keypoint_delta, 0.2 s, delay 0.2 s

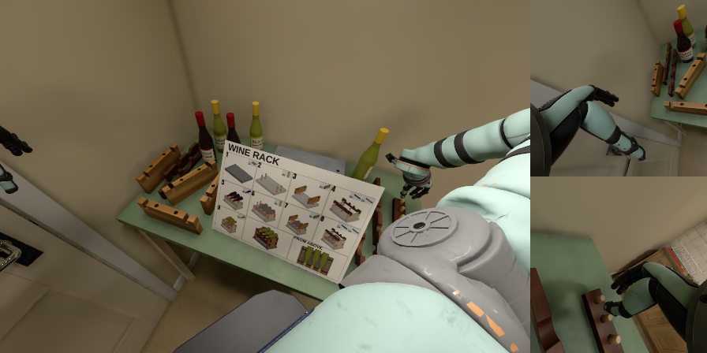R 506 533 404, 0 100 0, 100 0 9, 23, tips 13 21 105, 20 57 106, 5 57 105. L -394 229 222, 0 100 0, 52 0 -85, 81, tips 13 10 103, 18 -89 104, 3 -90 105. Base. Head -32 46. Camera 607, 2 74 67, 100 -2 0

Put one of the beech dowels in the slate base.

R501525503503500501494501500t500500500i500499500m500500500 L500500500500500500500500500
